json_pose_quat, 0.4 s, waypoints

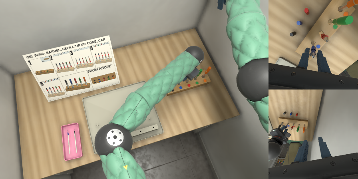R 993 -385 415, -30 -8 -95, 28 -96 0, 30. L 849 -185 125, 0 0 -100, -95 -32 0, 22. Base. Camera 534 220 1068, 34 -14 -93, -38 -92 0
{"right": {"position": [0.993, -0.385, 0.415], "rotation": [0.020, 0.978, 0.140, -0.154], "gripper": 0.030}, "left": {"position": [0.849, -0.185, 0.125], "rotation": [0.000, 0.812, -0.583, 0.001], "gripper": 0.022}, "base": [0.000, 0.000, 0.000]}

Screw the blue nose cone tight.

{"right": {"position": [0.993, -0.386, 0.413]}, "left": {"position": [0.849, -0.185, 0.124], "rotation": [0.000, 0.986, -0.168, -0.001]}, "base": [0.000, -0.001, -0.001]}
